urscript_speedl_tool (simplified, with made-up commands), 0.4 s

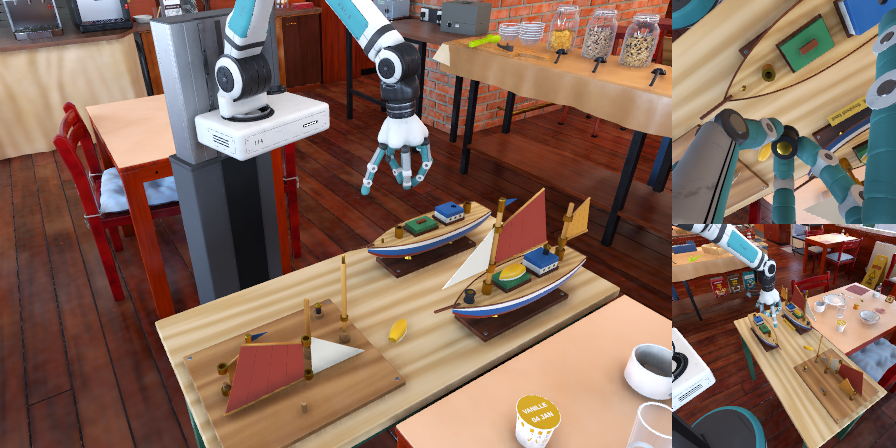R 145 479 983, 11 99 -3, 56 -9 -83, 15, tips 0 -15 146, 100 -33 140, 10 13 146, -9 12 146, -90 -30 145. Base. Camera 713, -1 51 86, 100 2 0

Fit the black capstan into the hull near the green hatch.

speedl(in_tool([-0.102, -0.056, 0.188, 0.51, -0.05, -0.03]), a=5)
rq_move(254)
set_thumb([0.000, 0.000, 0.000])
set_index([0.000, 0.000, 0.000])
set_middle([0.000, 0.000, 0.000])
set_ring([0.000, 0.000, 0.000])
set_little([0.000, 0.000, 0.000])
set_base([0.000, 0.000, 0.000])
